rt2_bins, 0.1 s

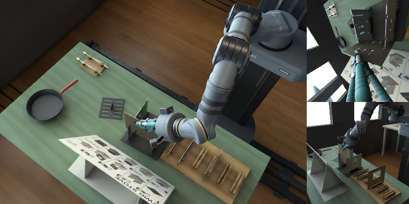R 607 -242 982, 5 -72 -69, -54 56 -62, 7. Base. Camera 970 25 1960, -42 -25 -87, -57 82 3

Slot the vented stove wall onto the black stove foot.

0 128 128 120 128 128 128 255 128 128 128
